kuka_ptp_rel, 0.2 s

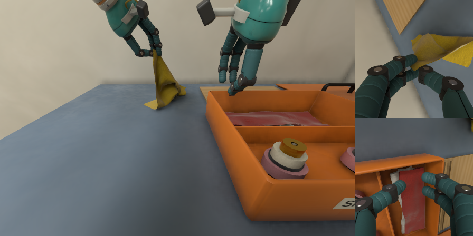R joints 96 56 -79 117 73 -80 84, 472 -111 131, 38 -1 -92, 92 0 38, 23, tips 0 -21 145, 12 19 146, -12 19 146. L joints 132 39 -146 85 -142 -11 -79, 647 70 177, 54 -47 -70, -52 46 -72, 0, tips 0 4 145, 12 -3 148, -12 0 146. Torso joints 482. Base. Head 0 30. Camera 199 0 202, 87 0 -50, 0 -100 0

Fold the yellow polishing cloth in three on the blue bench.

R: PTP_REL {A1 -0.02, A2 0.06, A3 0.01, A4 0.04, A5 0.00, A6 0.03, A7 -0.02}
R: GRIP(22.7)
L: PTP_REL {A1 0.49, A2 0.32, A3 0.37, A4 1.49, A5 0.64, A6 2.64, A7 0.14}
